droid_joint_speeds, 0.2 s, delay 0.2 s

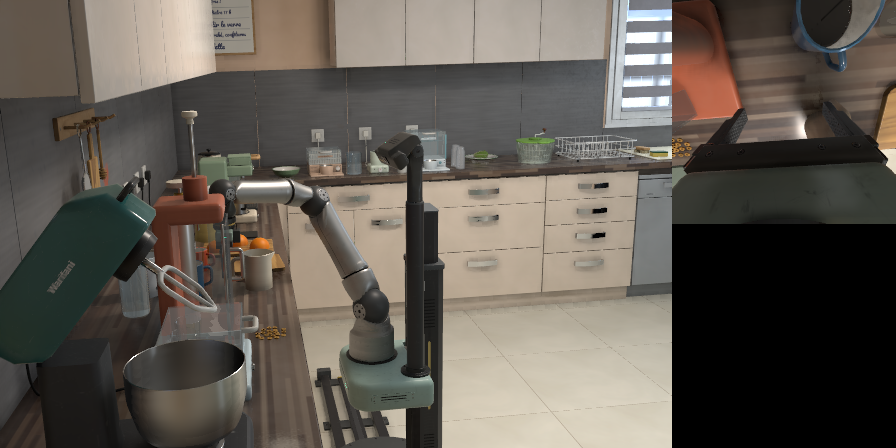R joints 51 32 96 84 -35 98 -139, 479 78 96, 2 -3 -100, 0 -100 3, 110. Torso joints 272. Base. Camera 377 2015 673, -11 -97 -23, -99 12 -3

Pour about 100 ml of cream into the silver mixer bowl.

[0.02, -0.39, -0.10, 0.04, -0.01, 0.14, 0.42, 0.00, 0.000, 0.000, 0.000, 0.00]
